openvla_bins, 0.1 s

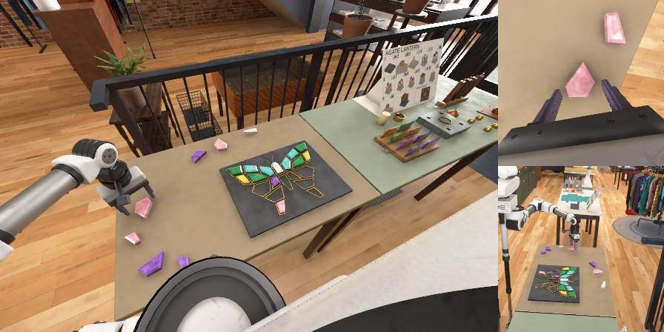R -352 118 605, 0 65 76, -68 56 -48, 74. Base. Camera 573, 0 -65 -76

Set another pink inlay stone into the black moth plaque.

128 130 131 128 128 128 172 128 128 128
